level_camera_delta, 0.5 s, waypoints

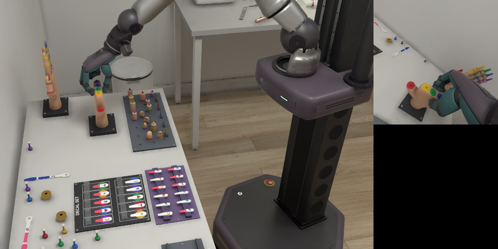R -267 727 1191, -2 100 1, -97 -2 -24, 21, tips 15 29 124, 23 65 125, 7 64 125, -10 43 55, -22 42 51. Base. Camera 1629, 1 58 81, 100 -1 0

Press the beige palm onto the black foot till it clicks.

R500497500500500500507t500496499i500501500m500503500r500499502l500499501 B500500500
